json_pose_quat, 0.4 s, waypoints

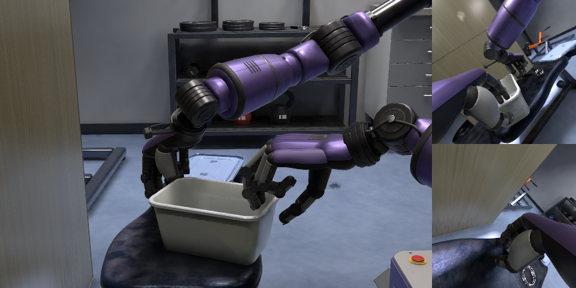R 981 -128 457, 0 0 -100, 54 -84 0, 36, tips 26 51 218, 41 113 219, 11 113 219, -17 70 115, -37 68 104. L 705 131 548, 39 -16 -91, -84 35 -42, 44, tips 26 -47 218, 42 -116 219, 11 -117 219, -17 -71 115, -37 -69 104. Camera 806 1302 1031, 2 -96 -28, -100 -2 -2
{"right": {"position": [0.981, -0.128, 0.457], "rotation": [0.001, -0.959, -0.282, 0.001], "gripper": 0.036, "thumb": [0.026, 0.051, 0.218], "index": [0.041, 0.113, 0.219], "middle": [0.011, 0.113, 0.219], "ring": [-0.017, 0.070, 0.115], "little": [-0.037, 0.068, 0.104]}, "left": {"position": [0.705, 0.131, 0.548], "rotation": [0.119, -0.541, 0.813, -0.179], "gripper": 0.044, "thumb": [0.026, -0.047, 0.218], "index": [0.042, -0.116, 0.219], "middle": [0.011, -0.117, 0.219], "ring": [-0.017, -0.071, 0.115], "little": [-0.037, -0.069, 0.104]}}

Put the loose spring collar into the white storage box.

{"right": {"position": [0.969, -0.137, 0.488], "rotation": [0.000, -0.967, -0.256, -0.002], "gripper": 0.037, "thumb": [0.026, 0.050, 0.218], "index": [0.042, 0.113, 0.220]}, "left": {"position": [0.708, 0.130, 0.547], "thumb": [0.026, -0.047, 0.217], "index": [0.042, -0.117, 0.219]}}
